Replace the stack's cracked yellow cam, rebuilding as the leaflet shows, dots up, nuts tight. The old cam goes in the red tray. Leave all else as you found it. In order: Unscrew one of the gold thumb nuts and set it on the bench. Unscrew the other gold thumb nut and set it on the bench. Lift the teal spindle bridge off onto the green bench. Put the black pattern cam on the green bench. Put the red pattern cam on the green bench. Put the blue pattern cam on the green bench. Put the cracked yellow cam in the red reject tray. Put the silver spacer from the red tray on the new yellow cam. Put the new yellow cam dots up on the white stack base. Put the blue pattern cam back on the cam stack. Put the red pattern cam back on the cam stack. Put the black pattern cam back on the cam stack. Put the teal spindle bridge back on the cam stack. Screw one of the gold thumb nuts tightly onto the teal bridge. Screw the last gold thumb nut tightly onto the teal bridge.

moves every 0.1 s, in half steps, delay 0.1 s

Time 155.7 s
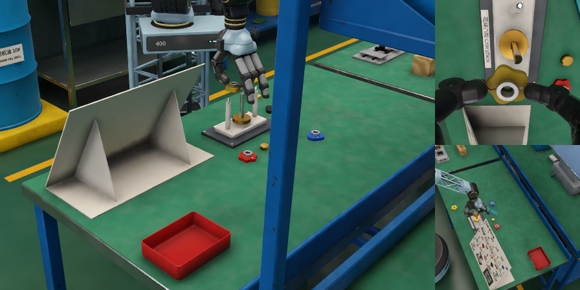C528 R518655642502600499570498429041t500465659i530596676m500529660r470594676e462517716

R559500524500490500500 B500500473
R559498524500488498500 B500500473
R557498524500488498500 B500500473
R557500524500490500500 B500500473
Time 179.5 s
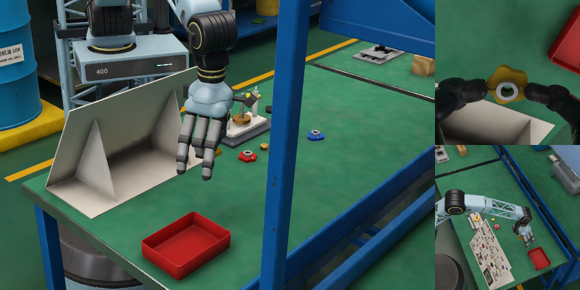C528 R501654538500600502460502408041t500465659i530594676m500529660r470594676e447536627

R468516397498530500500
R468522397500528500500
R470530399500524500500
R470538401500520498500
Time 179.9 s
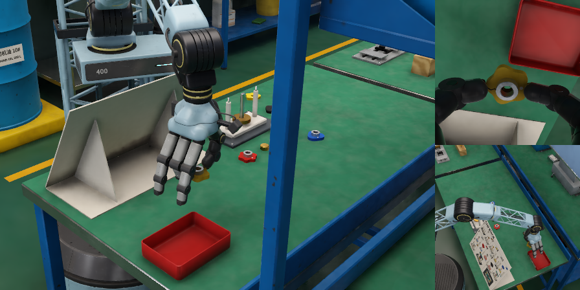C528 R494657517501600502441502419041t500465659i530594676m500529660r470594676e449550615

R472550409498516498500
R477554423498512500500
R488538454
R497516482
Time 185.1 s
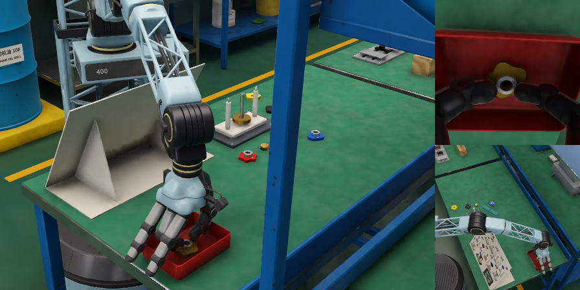C528 R490687497498600498432497427016t500476657i530622659m500516658r470624658e452578600

Rt500507497i500492506m500490496r500492506
R500498498t500500502i500506495m500508505r500506495
R500490498t500500503m500511506
R500490500
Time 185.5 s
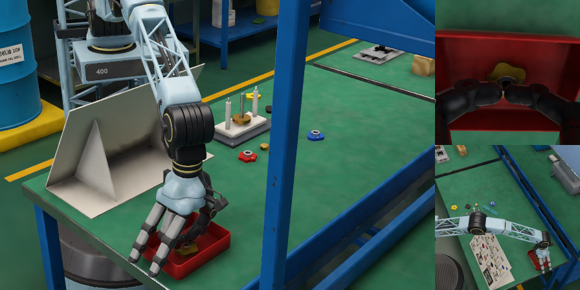C528 R490686497498600498432497427005t500481656i530619662m500510657r470620661e452578600

hold
hold
hold
Rt500497500m500504500
Rt500493500m500507500
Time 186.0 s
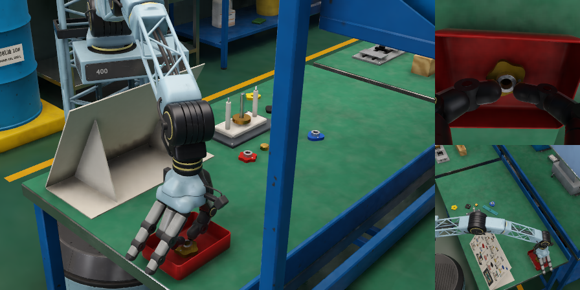C528 R490685497498600498432497427012t500481658i530624657m500517660r470624658e452577600

Rt500490500m500510500
hold
hold
hold
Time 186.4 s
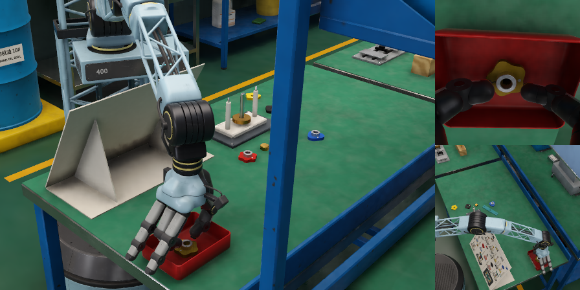C528 R490685497498600498432497427031t500472658i530624657m500526660r470624658e452577600

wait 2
R500502500
R498508500
R498510502
R498510502502500500500
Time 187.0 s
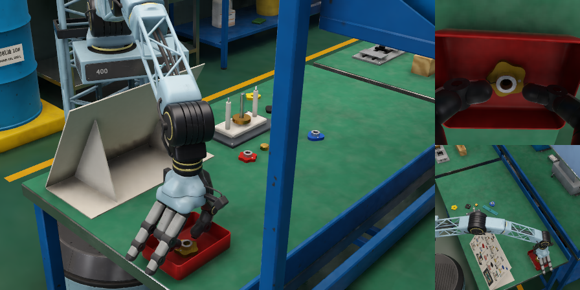C528 R490686497498600498432497427033t500471658i530624657m500527660r470624658e452578600

hold
hold
R500500500
hold
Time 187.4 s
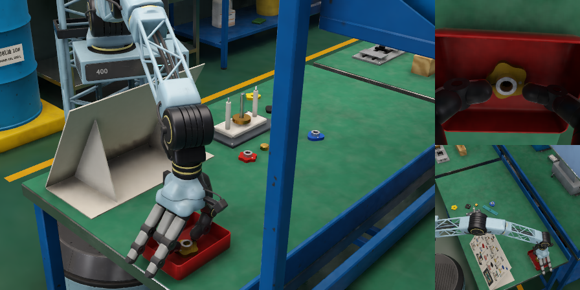C528 R490687497498600499432498427033t500471658i530625657m500527660r470624658e452578599

Rt500502500
Rt500505500m500496500
R500500498t500506500m500493500
hold
Rm500495500
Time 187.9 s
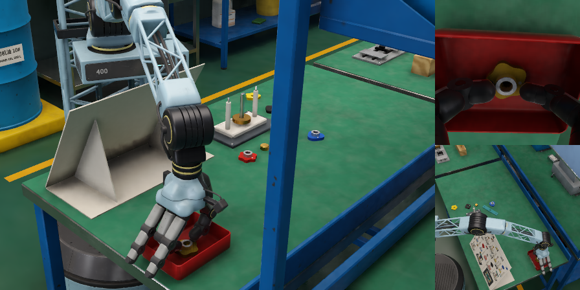C528 R490687497498600499432498427025t500475658i530625657m500523660r470624658e452579599

Rt500502500m500495500
Rt500502500
Rt500499500m500499500
Rt500501499i500499501m500496498r500499500
Ri500497503r500498502
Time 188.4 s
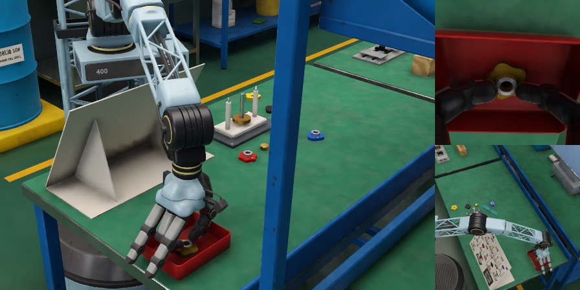C528 R490687497498600499432498427019t500476658i530624657m500519660r470624658e452579599

Rt500503499i500496504m500495498r500497503
R500498500i500496504r500499501
R500494500r500499501
R500484500t500504498i500498502m500495498
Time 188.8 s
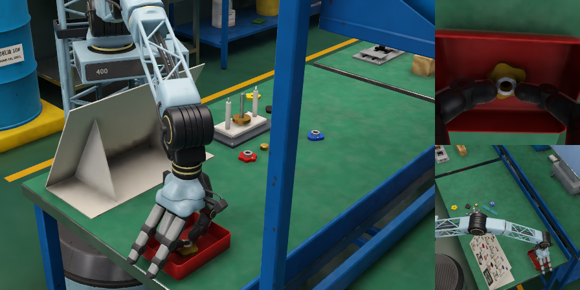C528 R490687497498600499432498427018t500476658i530620661m500518660r470620661e452579599

R500476500i500498501m500494498r500498502
R500470500t500505498i500497502m500493497r500497502
R500470500
R500478500t500506498i500501500m500491496r500497502
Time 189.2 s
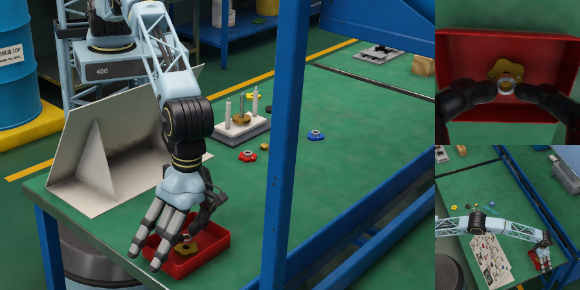C528 R490682497498600499432498427018t500477658i530613667m500518660r470617664e452577600

Rt500507497i500502499m500490495r500494504
Ri500501499m500489495r500492505
Rt500508496i500498501m500488494r500492505
Ri500496502r500492505
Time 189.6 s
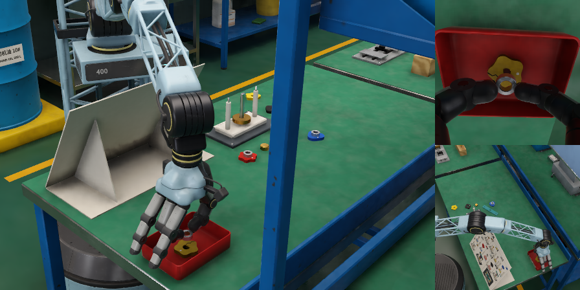C528 R490680497498600499432498427018t500477658i530613666m500518660r470610668e452576600

R500486500t500509496i500494504m500487494r500492505
R500470502i500492505m500486493r500492504
R507450522500504500500t500509495i500492505r500494503
R516442553500510500500m500485492r500495502
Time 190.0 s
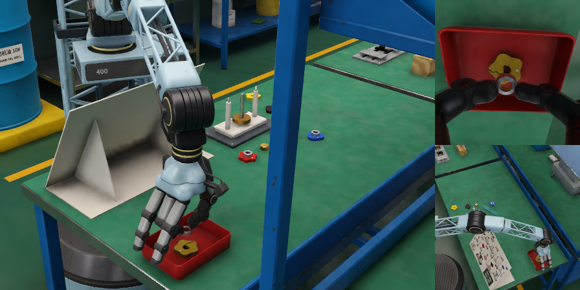C528 R490677497498600499432498427018t500477658i530606671m500518660r470600674e452574601

R527440579500514500500i500495502r500496502
R534446593500514500500
R538458598500512500500i500496502r500497501
R538466602500512500500i500495502
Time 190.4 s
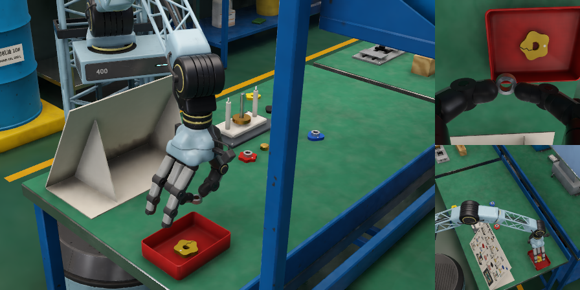C528 R495666513498600499425498434018t500477658i530600674m500518660r470596676e453557611

R538474604502510500500
R538482604502506502500
R540490604
R542494606e506450556
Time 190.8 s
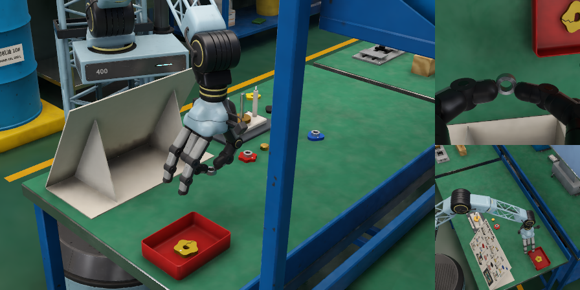C528 R503661534498600498421497438018t500477658i530595676m500518660r470594676e456541625

R540498606502498500500
R536500607502496500500
R539500608502494500500
R539498608502494500500
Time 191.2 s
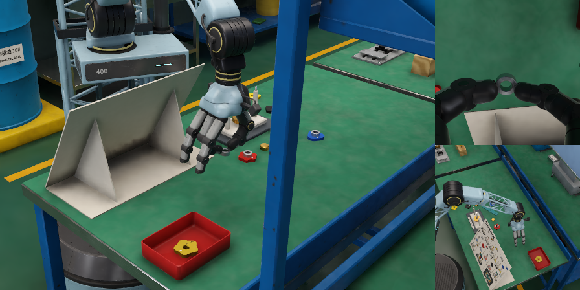C528 R511661556498600498422497437018t500477658i530595676m500518660r470594676e458531637

R535496607502492500500
R533494607502490500500
R531490609502490500500
R529488609500490500500
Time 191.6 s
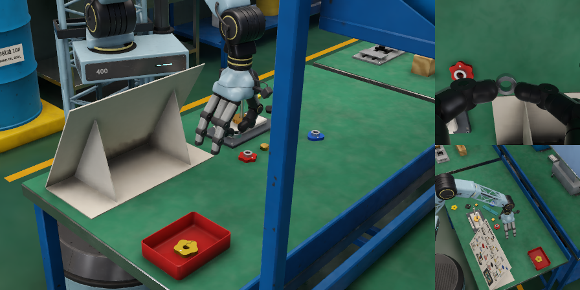C528 R518660579498600499426498432018t500477658i530595676m500518660r470594676e459523649

R525484611500490500500
R525482611502492500500
R523480609502492500500
R521478609502492500500
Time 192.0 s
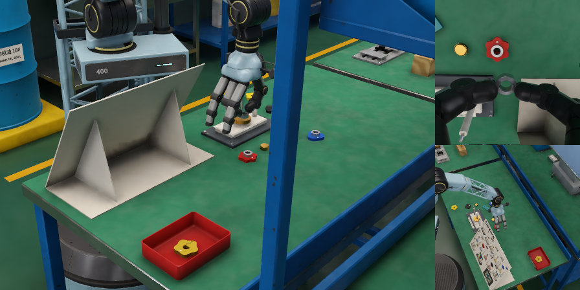C528 R524657601498600498431498428018t500477658i530595676m500518660r470594676e458516662

R517476609502492502500
R515478609502494502500
R515482609
R515482611502498500500
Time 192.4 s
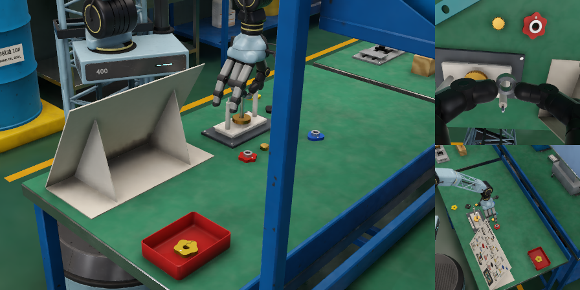C528 R527652624498600498434497425018t500477658i530595676m500518660r470594676e455510674

R513486612
R511490612
R511498614
R509504614
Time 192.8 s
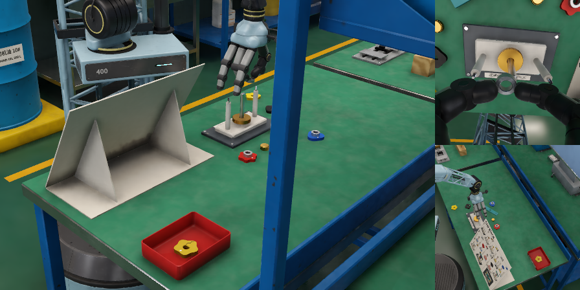C528 R529650647498600498435497424018t500477658i530595676m500518660r470594676e452506685

R509512612500502500500
R509520612500504500500
R509530610502506500500
R506536606502506500500
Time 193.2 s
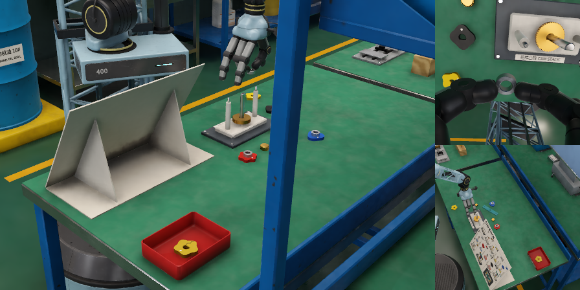C528 R531653670498600498433497426018t500477658i530595676m500518660r470594676e451505693

R506544604502506500500
R506550602502508500500e536510506
R506560596502508500500
R508564590502508498500
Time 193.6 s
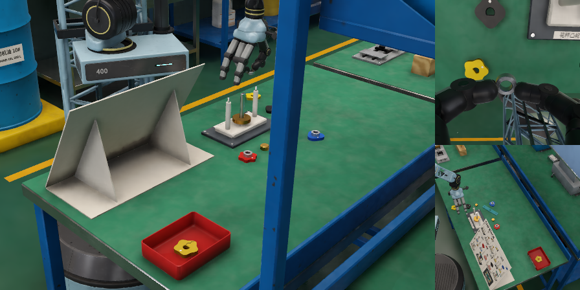C528 R532663691497600498429497429018t500477658i530595676m500518660r470594676e457506696

R506570586500508498500
R505572576500508500500
R504552550
R501524522502502498500
